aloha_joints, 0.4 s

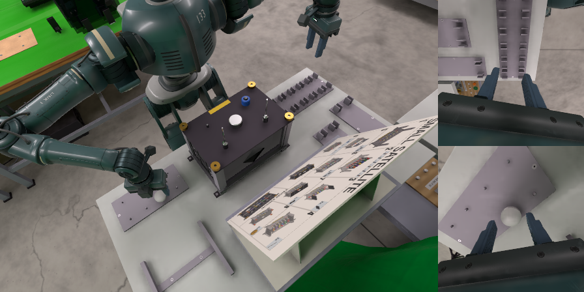R joints 89 78 -105 125 -100 77 79, 342 -323 55, 0 0 -100, 51 86 0, 54. L joints 109 84 -87 125 -76 106 -60, 320 352 237, 0 0 -100, -97 23 0, 42. Torso joints 366. Base. Camera 731 -255 763, -49 23 -84, 57 81 -11
[1.895, 1.468, -1.524, 2.190, -1.320, 1.848, -1.041, 0.38, 1.549, 1.360, -1.832, 2.185, -1.741, 1.343, 1.380, 0.49, 0.366, 0.000, 0.000, 0.000]

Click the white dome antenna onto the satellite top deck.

[1.895, 1.468, -1.524, 2.190, -1.320, 1.849, -1.041, 0.38, 1.518, 1.346, -1.845, 2.171, -1.769, 1.311, 1.388, 0.49, 0.366, 0.000, 0.000, 0.000]
